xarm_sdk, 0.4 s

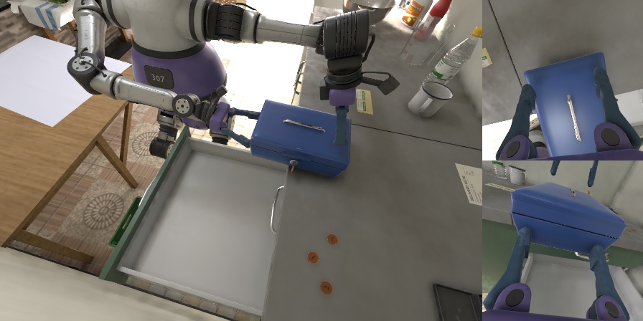R 363 414 316, 5 99 -14, 100 -5 0, 100. L 373 633 410, 2 35 -94, 100 -4 1, 100. Camera 802 478 790, -55 -12 -82, -26 97 3
right.set_servo_cartesian([362.9, 414.3, 315.8, -178.3, -82.0, 85.5])
right.set_gripper_position(850)
left.set_servo_cartesian([373.2, 632.8, 410.0, 179.4, -20.5, 87.7])
left.set_gripper_position(850)

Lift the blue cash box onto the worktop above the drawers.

right.set_servo_cartesian([362.9, 414.4, 315.6, -178.4, -82.0, 85.6])
left.set_servo_cartesian([371.8, 599.1, 402.5, 180.0, -26.7, 87.7])
